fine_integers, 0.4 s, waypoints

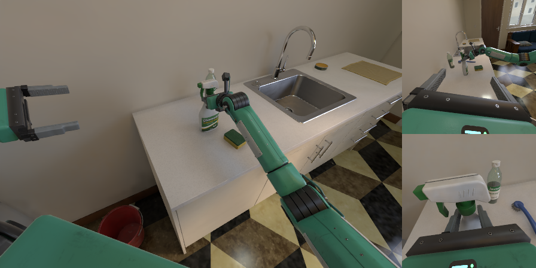R 788 187 179, 66 64 -40, 70 -71 0, 40. L 365 429 367, 77 -61 -21, -64 -71 -28, 110. Camera 133 27 608, 68 20 -70, 29 -96 0
78835,18714,17932,-21576,-8817,-14150,4031,36525,42887,36734,20207,-10546,18030,11000

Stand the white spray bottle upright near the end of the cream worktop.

78810,18751,18940,-21570,-8818,-14141,4031,36536,42896,36731,20206,-10560,18040,11000
